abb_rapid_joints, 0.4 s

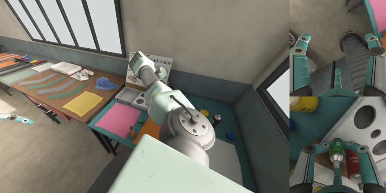R joints 98 38 125 72 52 64 42, 296 -698 76, 0 0 -100, 95 32 0, 28, tips 0 -24 146, 18 10 146, -19 10 145. L joints 106 14 -92 75 -115 118 -68, 550 46 348, 0 0 -100, 0 -100 0, 142, tips 0 82 147, 71 -41 147, -71 -41 147. Torso joints 442. Base. Head -60 42. Camera 69 -76 665, 37 -64 -67, -87 -50 0
T_ROB_R: MoveAbsJ [97.7,38.2,125.2,72.4,51.8,64.2,41.7], vmax, fine, tool0;
T_ROB_R: g_MoveTo 28.0;
T_ROB_R: Set_thumb [0.0,-23.8,145.6];
T_ROB_R: Set_index [18.4,10.0,146.1];
T_ROB_R: Set_middle [-18.7,10.2,145.5];
T_ROB_L: MoveAbsJ [106.4,14.2,-91.7,75.2,-115.3,118.4,-68.3], vmax, fine, tool0;
T_ROB_L: g_MoveTo 142.1;
T_ROB_L: Set_thumb [0.0,82.0,146.6];
T_ROB_L: Set_index [71.1,-41.0,146.5];
T_ROB_L: Set_middle [-71.1,-41.0,146.5];
Set_torso [442.3];
Set_base [0.0,0.0,0.0];
Set_head [-60.0,41.9];

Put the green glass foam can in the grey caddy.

T_ROB_R: MoveAbsJ [97.7,38.2,125.1,72.4,51.8,64.2,41.7], vmax, fine, tool0;
T_ROB_R: g_MoveTo 33.0;
T_ROB_R: Set_thumb [0.0,-26.8,146.0];
T_ROB_R: Set_index [21.1,11.5,146.8];
T_ROB_R: Set_middle [-21.4,11.7,145.8];
Set_base [0.0,0.1,0.0];
